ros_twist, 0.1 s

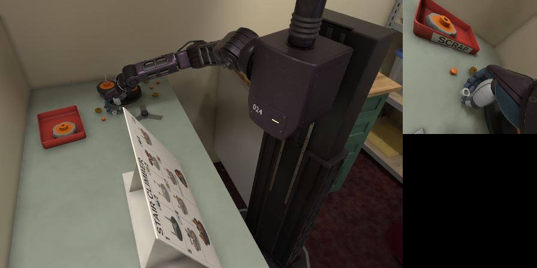R 303 -624 15, 0 0 -100, 63 -78 0, 16, tips 12 25 105, 20 54 105, 5 53 106, -8 33 55, -18 33 50. Base. Camera 629 372 746, -47 -60 -65, -80 61 2

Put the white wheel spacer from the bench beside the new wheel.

twist: {linear: {x: 0.001, y: 0.000, z: 0.003}, angular: {x: 0.00, y: 0.00, z: -0.02}}
gripper: {position: 0.012}
thumb: {thumb_x: 0.005, thumb_y: 0.012, thumb_z: -0.009}
index: {index_x: 0.001, index_y: 0.012, index_z: -0.003}
middle: {middle_x: 0.000, middle_y: 0.000, middle_z: 0.000}
ring: {ring_x: 0.000, ring_y: 0.000, ring_z: 0.000}
little: {little_x: 0.000, little_y: 0.000, little_z: 0.000}
cmd_vel: {linear: {x: 0.000, y: 0.000}, angular: {z: 0.00}}
